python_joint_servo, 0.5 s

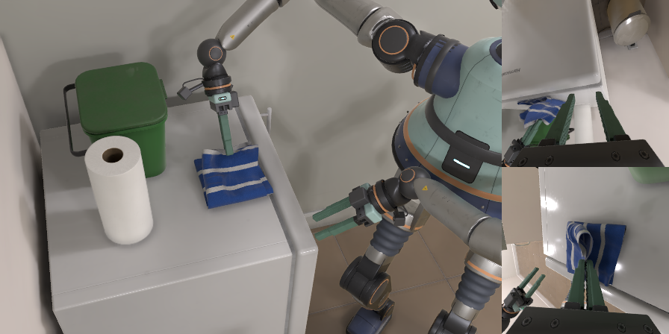R joints 48 106 -71 97 -43 57 7, 336 -473 79, 31 47 -82, -47 -68 -57, 3. L joints 80 -2 -111 108 18 -61 88, 359 -188 45, 52 -59 -62, 76 66 0, 40. Torso joints 349. Camera 1081 198 1113, -53 -42 -74, -64 77 1
right.servo_j([0.830, 1.847, -1.244, 1.690, -0.756, 0.998, 0.122])
right.gripper.move(0.003)
left.servo_j([1.392, -0.035, -1.944, 1.890, 0.315, -1.064, 1.543])
left.gripper.move(0.040)
torso.move(0.349)

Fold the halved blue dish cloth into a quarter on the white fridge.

right.servo_j([0.827, 1.799, -1.416, 1.559, -0.585, 0.955, -0.140])
right.gripper.move(0.022)
